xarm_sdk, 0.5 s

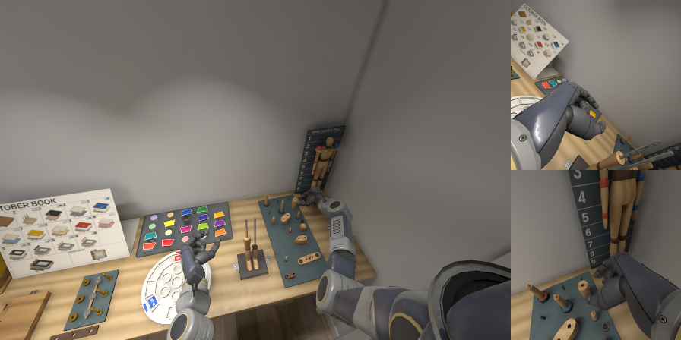R 629 -355 903, 43 51 -74, 77 -64 0, 22, tips 15 21 125, 15 73 126, 7 44 74, -10 40 66, -21 39 59. L 428 49 1078, 72 -61 -34, -65 -76 0, 17, tips 15 -24 124, 15 -69 126, 6 -43 75, -10 -40 66, -22 -39 60. Base. Camera 113 -19 1634, 71 -16 -69, -21 -98 0
right.set_servo_cartesian([628.6, -355.3, 902.9, 179.7, -41.9, 50.1])
right.set_gripper_position(194)
right.move_thumb(15.1, 21.3, 124.9)
right.move_index(15.0, 72.6, 125.9)
right.move_middle(6.5, 43.7, 74.3)
right.move_ring(-9.8, 40.2, 66.2)
right.move_little(-21.5, 39.2, 59.4)
left.set_servo_cartesian([428.4, 49.2, 1077.5, -179.6, -70.1, -40.6])
left.set_gripper_position(149)
left.move_thumb(15.1, -24.4, 124.3)
left.move_index(15.4, -69.0, 125.6)
left.move_middle(6.4, -43.4, 74.7)
left.move_ring(-9.7, -40.5, 66.3)
left.move_little(-21.6, -39.0, 59.8)
base.move(0.0, 0.0, 0.0)

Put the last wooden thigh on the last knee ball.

right.set_servo_cartesian([646.4, -333.8, 871.7, 179.7, -41.9, 50.2])
right.set_gripper_position(193)
right.move_thumb(15.0, 21.4, 124.9)
right.move_index(14.9, 72.5, 125.9)
right.move_middle(6.4, 43.9, 74.1)
right.move_ring(-9.9, 39.9, 65.6)
right.move_little(-21.2, 39.2, 59.4)
left.set_servo_cartesian([428.5, 49.1, 1077.5, -179.7, -70.1, -40.5])
left.set_gripper_position(150)
left.move_thumb(15.2, -24.4, 124.3)
left.move_index(15.3, -69.3, 125.7)
left.move_middle(6.4, -43.4, 74.8)
left.move_ring(-9.8, -40.5, 66.4)
left.move_little(-21.5, -39.0, 59.9)
base.move(-0.2, 0.0, 0.0)
